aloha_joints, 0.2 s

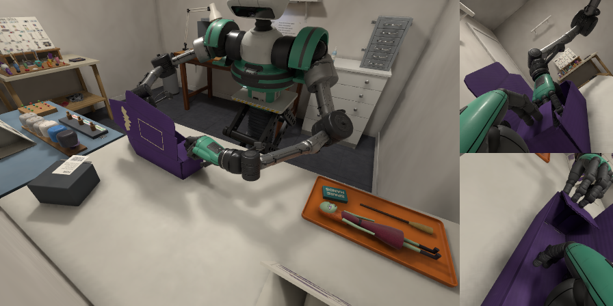R joints 68 50 -67 94 95 -60 -46, 519 -126 797, 1 1 -100, 18 98 1, 84, tips 15 -1 124, 24 94 125, 6 103 125, -10 40 66, -22 39 59. L joints 52 38 -46 78 131 -64 -84, 536 58 857, 1 -68 -73, -2 73 -68, 53, tips 15 -13 124, 24 -80 126, 6 -82 126, -10 -40 66, -21 -39 60. Torso joints 197. Base. Camera 917 462 1272, -66 -47 -59, -59 80 3
[0.916, 0.665, -0.801, 1.361, 2.295, -1.121, -1.461, 0.55, 0.015, -0.013, 0.124, 0.024, -0.080, 0.126, 0.006, -0.082, 0.126, -0.010, -0.040, 0.066, -0.021, -0.039, 0.060, 1.195, 0.865, -1.176, 1.645, 1.662, -1.050, -0.808, 0.88, 0.015, -0.001, 0.124, 0.024, 0.094, 0.125, 0.006, 0.103, 0.125, -0.010, 0.040, 0.066, -0.022, 0.039, 0.059, 0.197, 0.000, 0.000, 0.000]

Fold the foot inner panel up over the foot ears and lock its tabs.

[0.916, 0.663, -0.802, 1.356, 2.293, -1.122, -1.463, 0.53, 0.015, -0.013, 0.124, 0.023, -0.079, 0.125, 0.006, -0.079, 0.126, -0.010, -0.040, 0.066, -0.021, -0.039, 0.059, 1.193, 0.863, -1.177, 1.640, 1.664, -1.052, -0.813, 0.82, 0.014, 0.000, 0.124, 0.024, 0.094, 0.125, 0.007, 0.092, 0.125, -0.010, 0.040, 0.067, -0.021, 0.039, 0.060, 0.197, 0.000, 0.000, 0.000]
